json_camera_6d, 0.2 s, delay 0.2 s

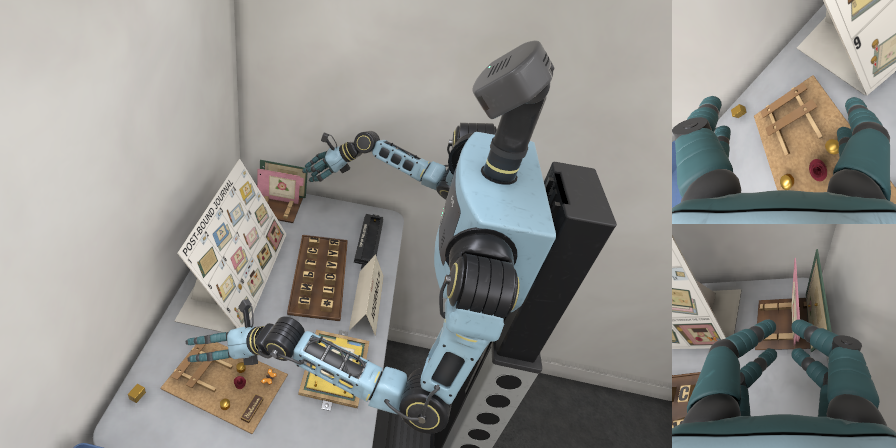R -83 -171 1624, -82 38 44, 17 -57 80, 15, tips 19 -16 131, 19 16 131, -19 17 131, -19 -16 131. L -273 279 1144, -76 21 62, 63 1 77, 112, tips 18 71 128, 19 -72 128, -19 -71 128, -19 71 128. Base. Camera 1083, 9 -76 -64
{"right": {"position": [-0.083, -0.171, 1.624], "rotation": [-0.552, -0.733, -0.397, 0.175, -0.567, 0.805], "gripper": 0.015, "thumb": [0.019, -0.016, 0.131], "index": [0.019, 0.016, 0.131], "middle": [-0.019, 0.017, 0.131], "ring": [-0.019, -0.016, 0.131]}, "left": {"position": [-0.273, 0.279, 1.144], "rotation": [-0.153, -0.979, 0.138, 0.633, 0.010, 0.774], "gripper": 0.112, "thumb": [0.018, 0.071, 0.128], "index": [0.019, -0.072, 0.128], "middle": [-0.019, -0.071, 0.128], "ring": [-0.019, 0.071, 0.128]}, "base": [0.000, 0.000, 0.000]}

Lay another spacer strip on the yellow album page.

{"right": {"position": [-0.083, -0.171, 1.625], "rotation": [-0.552, -0.733, -0.397, 0.174, -0.567, 0.805], "gripper": 0.015, "thumb": [0.019, -0.016, 0.131], "index": [0.019, 0.016, 0.131], "middle": [-0.019, 0.017, 0.131], "ring": [-0.019, -0.016, 0.131]}, "left": {"position": [-0.315, 0.298, 1.161], "rotation": [-0.487, -0.823, -0.292, 0.462, -0.526, 0.714], "gripper": 0.112, "thumb": [0.018, 0.071, 0.128], "index": [0.019, -0.072, 0.128], "middle": [-0.019, -0.072, 0.128], "ring": [-0.019, 0.071, 0.128]}, "base": [0.000, 0.000, 0.000]}
